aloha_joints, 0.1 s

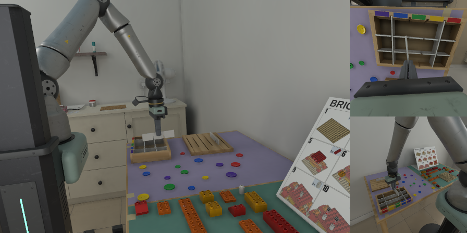R joints 42 37 -19 118 24 28 6, 281 -375 87, 0 0 -100, 100 9 0, 2. Torso joints 539. Base. Camera -727 -252 369, 96 -19 -21, -21 -98 -6
[0.726, 0.648, -0.329, 2.062, 0.427, 0.491, 0.104, 0.02, 0.539, 0.000, 0.000, 0.000]

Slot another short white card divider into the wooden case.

[0.675, 0.625, -0.349, 2.133, 0.475, 0.452, 0.205, 0.00, 0.539, 0.000, 0.000, 0.000]
